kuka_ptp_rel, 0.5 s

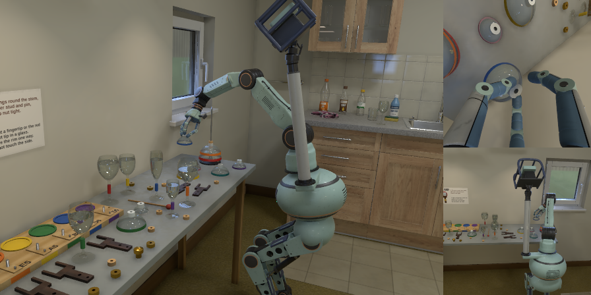R joints 17 32 73 40 73 -68, 577 -32 170, 12 55 -83, 78 46 42, 30, tips 0 -10 147, 25 14 147, -26 15 147. Torso joints 154. Base. Camera -323 1780 611, 34 -91 -24, -93 -36 4

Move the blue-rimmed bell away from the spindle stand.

PTP_REL {A1 -9.87, A2 -8.54, A3 13.09, A4 2.59, A5 -15.67, A6 13.30}
GRIP(14.9)
